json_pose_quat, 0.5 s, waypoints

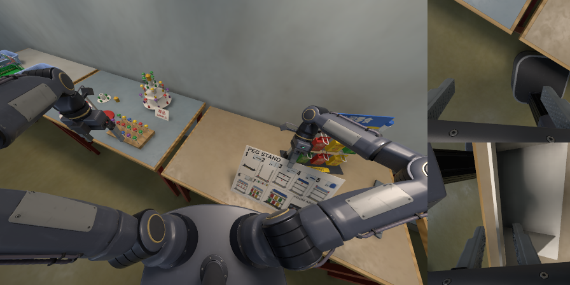R 343 -341 254, -46 20 -86, 79 -36 -50, 34. L 371 411 401, 0 0 -100, 0 -100 0, 110. Base. Head 0 54. Camera 45 0 830, 58 0 -81, 0 -100 0
{"right": {"position": [0.343, -0.341, 0.254], "rotation": [0.218, -0.811, -0.523, 0.143], "gripper": 0.034}, "left": {"position": [0.371, 0.411, 0.401], "rotation": [0.000, 1.000, 0.000, -0.001], "gripper": 0.110}, "base": [0.000, 0.000, 0.000], "head": [0.002, 0.950]}

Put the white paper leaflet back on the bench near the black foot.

{"right": {"position": [0.353, -0.386, 0.311], "rotation": [0.165, -0.873, -0.443, 0.117], "gripper": 0.074}, "head": [0.003, 0.950]}
